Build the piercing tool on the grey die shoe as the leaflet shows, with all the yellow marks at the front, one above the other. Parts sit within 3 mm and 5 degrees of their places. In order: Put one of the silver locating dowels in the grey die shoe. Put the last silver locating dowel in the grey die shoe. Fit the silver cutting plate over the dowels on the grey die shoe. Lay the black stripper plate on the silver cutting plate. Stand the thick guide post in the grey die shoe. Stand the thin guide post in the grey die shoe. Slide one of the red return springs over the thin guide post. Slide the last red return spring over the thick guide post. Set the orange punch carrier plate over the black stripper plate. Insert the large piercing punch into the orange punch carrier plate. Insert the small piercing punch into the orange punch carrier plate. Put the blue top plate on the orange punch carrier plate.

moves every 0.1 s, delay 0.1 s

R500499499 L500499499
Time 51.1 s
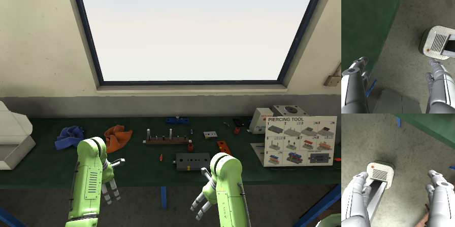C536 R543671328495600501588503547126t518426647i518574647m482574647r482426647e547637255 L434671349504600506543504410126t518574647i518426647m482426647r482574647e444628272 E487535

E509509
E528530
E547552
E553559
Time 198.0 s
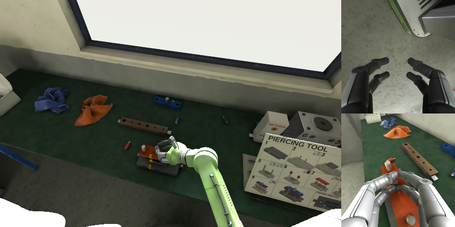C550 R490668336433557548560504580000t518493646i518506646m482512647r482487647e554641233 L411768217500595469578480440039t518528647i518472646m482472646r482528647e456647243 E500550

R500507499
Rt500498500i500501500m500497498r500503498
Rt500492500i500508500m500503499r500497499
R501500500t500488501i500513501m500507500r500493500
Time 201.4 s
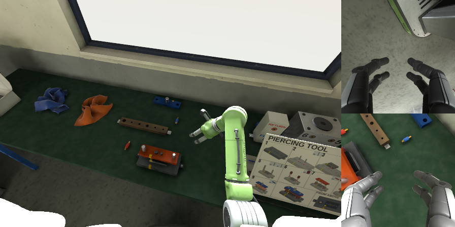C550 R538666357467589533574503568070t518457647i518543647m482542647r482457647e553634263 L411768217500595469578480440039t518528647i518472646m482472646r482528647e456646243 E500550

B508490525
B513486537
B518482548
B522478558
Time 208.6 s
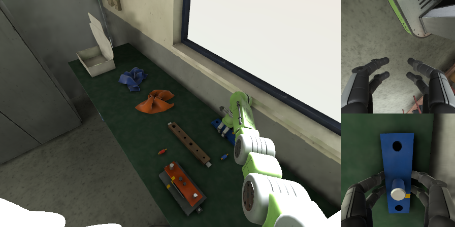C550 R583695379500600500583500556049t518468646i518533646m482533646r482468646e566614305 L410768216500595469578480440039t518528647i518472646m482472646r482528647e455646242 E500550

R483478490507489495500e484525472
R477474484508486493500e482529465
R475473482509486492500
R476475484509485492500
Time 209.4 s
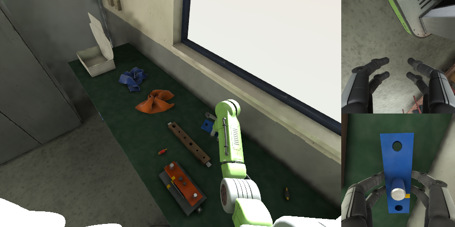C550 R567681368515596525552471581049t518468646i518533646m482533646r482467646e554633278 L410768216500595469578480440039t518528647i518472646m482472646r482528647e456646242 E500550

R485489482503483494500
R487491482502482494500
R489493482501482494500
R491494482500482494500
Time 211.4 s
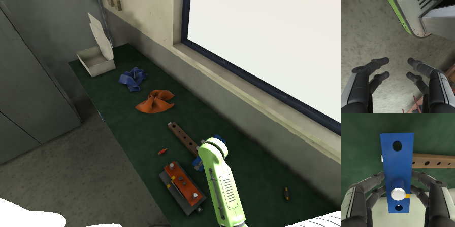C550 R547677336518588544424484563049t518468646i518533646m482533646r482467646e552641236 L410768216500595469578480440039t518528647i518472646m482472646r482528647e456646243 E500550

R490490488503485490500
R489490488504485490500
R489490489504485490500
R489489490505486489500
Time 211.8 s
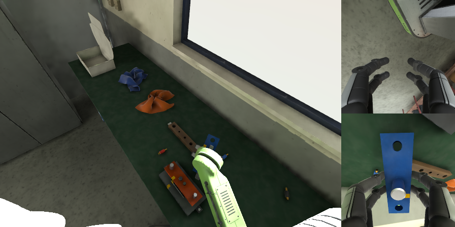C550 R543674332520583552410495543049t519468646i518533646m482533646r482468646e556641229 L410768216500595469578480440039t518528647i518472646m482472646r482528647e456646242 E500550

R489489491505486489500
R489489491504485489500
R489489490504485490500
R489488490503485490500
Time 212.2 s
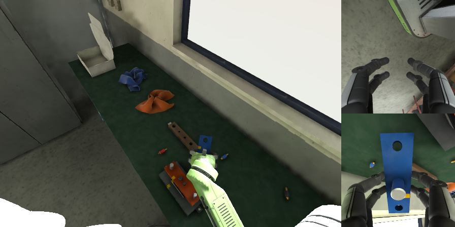C550 R538671329521576562403508522049t519468646i518533646m482533646r482468646e561640224 L410768217500595469578480440039t518528647i518472646m482472646r482528647e456646243 E500550

R489490489501484490500
R489489489499484491500
R489489488497484493500
R490489488494485494500
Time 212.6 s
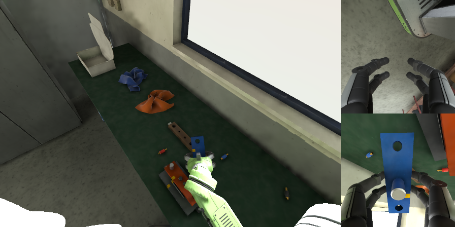C550 R534667325516573567403522499049t519468646i518533646m482533646r482468646e565639221 L410768217500595469578480440039t518528647i518472646m482472646r482528647e456646243 E500550

R491490488491485494500
R492489489488486496500
R493490490486488498500e487501512
R494492490485490499500e484503516
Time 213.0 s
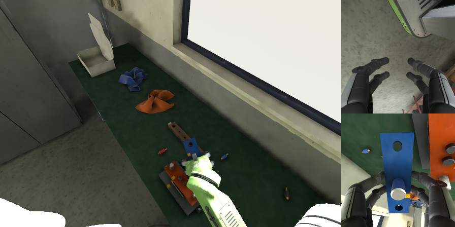C550 R530665320507581558407527474049t519468646i518533646m482533646r482468646e565638222 L410768217500595469578480440039t518528647i518472646m482472646r482528647e456646243 E500550

R494493491484492499500e484501520
R495493492483493499500e483496523 Le497499500
R496493492482493499500e484492523 Le499500500
R496493492482492500500e486489523 Le501502500
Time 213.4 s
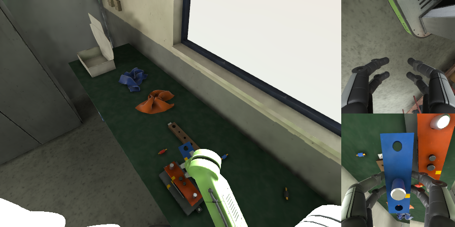C550 R527665316503593537412520457049t519468646i518533646m482533646r482468646e558639229 L410768217500595469578480440039t518528647i518472646m482472646r482528647e455647243 E500550

R496492492482493500500
R496493492483493499500
R496494493484493500500
R497495494486495500500
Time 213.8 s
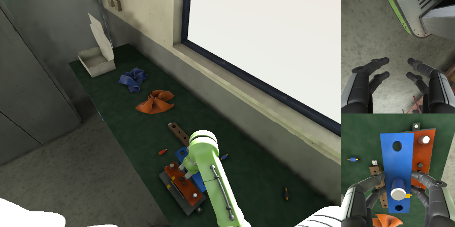C550 R525664313501599512418508443049t518468646i518533646m482533646r482468646e553633239 L411769217500595469578480440039t518528647i518472646m482472646r482528647e456647243 E500550

R498494495490496500500
R499494496495498500500e499485503 Le500501500
Re500492499
hold
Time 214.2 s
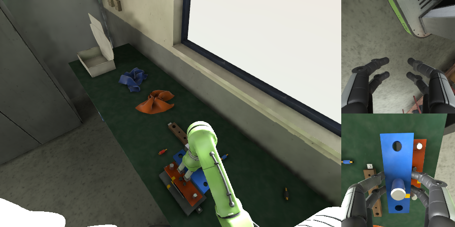C550 R524663311500600500421500439049t518468646i518533646m482533646r482468646e551626243 L411769216500595469578480440039t518528647i518472646m482472646r482528647e456647242 E500550

hold
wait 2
R500497499
R500498499
hold
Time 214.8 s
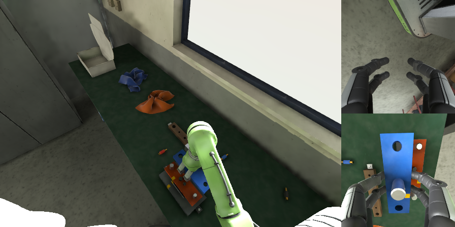C550 R524663311500600500421500439049t518468646i518533646m482533646r482468646e551626243 L411769216500595469578480440039t518528647i518472646m482472646r482528647e456647243 E500550

hold
hold
R494496493e502494495 Le500501500
R487498488e504492492 Le500501500
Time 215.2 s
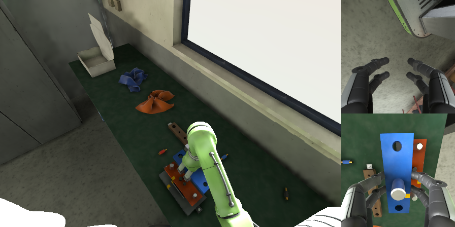C550 R524664311500600500421500439049t518468646i518533646m482533646r482467646e551626243 L411769216500595469578480440039t518528647i518472646m482472646r482528647e456647243 E500550

R482499484e504496491
R481499483501500501500e504499493
R485499486e504500494
R491500491e502500497
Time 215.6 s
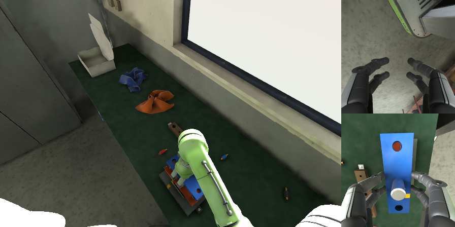C550 R517665304500600501421500439049t518468646i518533646m482533646r482468646e553625240 L411768217500595469578480440039t518528647i518472646m482472646r482528647e456647243 E500550

R496501496e501499499
R499502499e501501499
R501502500e500501499 Le497498500
R500501499e500502499
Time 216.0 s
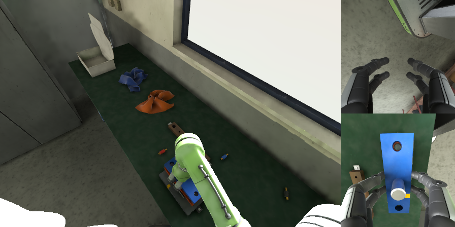C550 R515667303500600501421500439049t518468646i518533646m482533646r482468646e553625239 L411768217500595469578480440039t518528647i518472646m482472646r482528647e457647243 E500550

R500499499e500500499
Re500499499
hold
hold
R501504498
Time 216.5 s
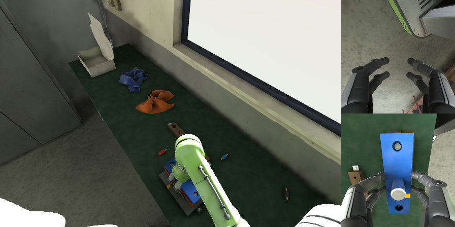C550 R515668303500600501421500439049t518468646i518533646m482533646r482468646e553627239 L411768217500595469578480440039t518528647i518472646m482472646r482528647e456647243 E500550

R501511498
R501511498
R500510499t500521494i500467489m500468489r500532489
R500505499t500507499i500488498m500488498r500511498
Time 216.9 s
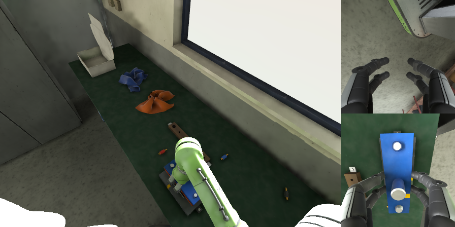C550 R515673303500600500421500439049t518468646i518533646m482533646r482468646e554629238 L411768217500595469578480440039t518528647i518472646m482472646r482528647e456647243 E500550

Rt500499500i500501500m500501500r500499500
R501499498t500499500r500499500
Rt500499500i500502500m500502500r500499500
Rt500499500i500502500m500502500r500499500
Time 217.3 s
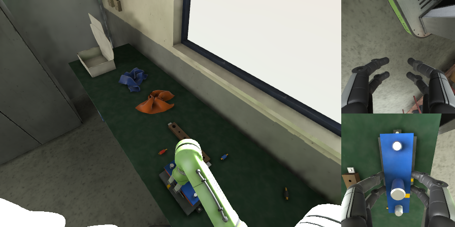C550 R515675303499600501421500439054t518465646i518535646m482535647r482465647e554630238 L411769217500595469578480440039t518528647i518472646m482472646r482528647e456647243 E500550

Rt500495500i500505500m500505500r500495500
Rt500491500i500508500m500508500r500491500
Rt500493500i500506500r500493500
Ri500504500m500504500
R501499500r500499500
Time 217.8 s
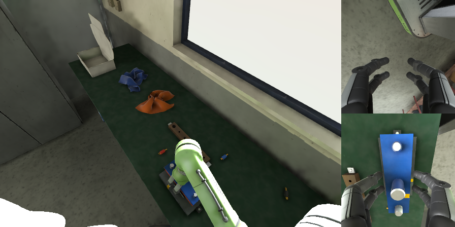C550 R515675303500600501421500439068t518457646i518541646m482542647r482458647e554630238 L411769217500595469578480440039t518528647i518472646m482472646r482528647e456647243 E500550

R501491500
R500483500
R500477499
R502473500501500500500
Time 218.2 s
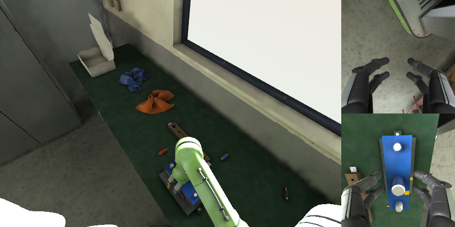C550 R515671303499600501421500439070t518457646i518543646m482543647r482457647e554628239 L411769217500595469578480440039t518528647i518472646m482472646r482528647e456647243 E500550

R507473504504500501500
R513476508509500502500
R518477512513500503500
R522477514515500503500
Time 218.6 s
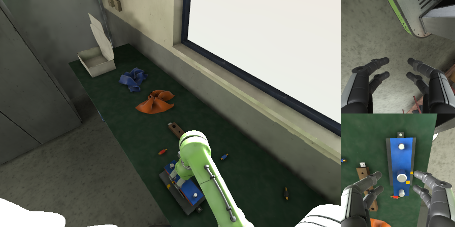C550 R518660305498600508421503439070t518457646i518543646m482543647r482457647e554624237 L411769217500595469578480440039t518528647i518472646m482472646r482528647e456647243 E500550

R523477515516500503500
R523478515517500503500
R522479515517500503500
R521480514516500503500
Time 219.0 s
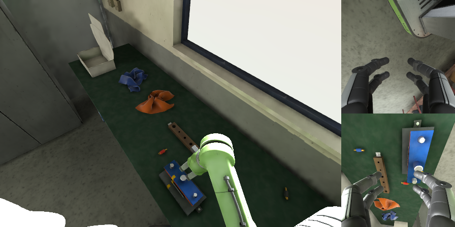C550 R527650312492595531421513441070t518457646i518543646m482543647r482457647e556629231 L411769217500595469578480440039t518528647i518472646m482472646r482528647e456647243 E500550

R517484511512500502500
R512489508508500501500
R506494504505500501500
hold
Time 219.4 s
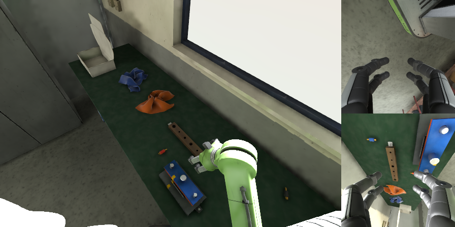C550 R534643318489587548420521444070t518457646i518543646m482543647r482457647e555633227 L411769217500595469578480440039t518528647i518472646m482472646r482528647e456647243 E500550

hold
hold
hold
hold
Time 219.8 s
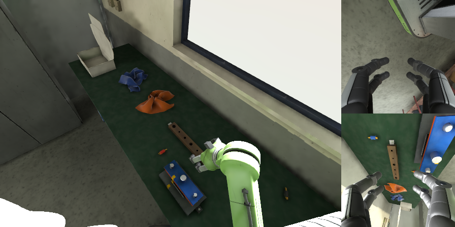C550 R535642318489586550420522444070t518457646i518543646m482543647r482457647e555633226 L411769217500595469578480440039t518528647i518472646m482472646r482528647e456647243 E500550

hold
hold
hold
hold
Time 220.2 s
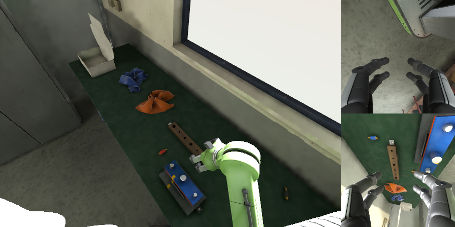C550 R535642318489586550420522444070t518457646i518543646m482543647r482457647e555633226 L411769217500595469578480440039t518528647i518472646m482472646r482528647e456647243 E500550

hold
hold
hold
hold
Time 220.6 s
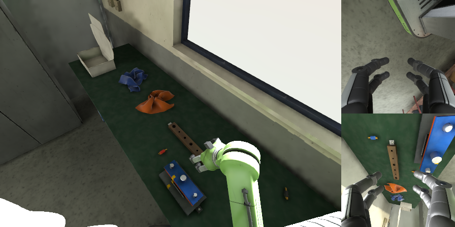C550 R535642318489586550420522444070t518457646i518543646m482543647r482457647e555633226 L411769217500595469578480440039t518528647i518472646m482472646r482528647e456647243 E500550

done
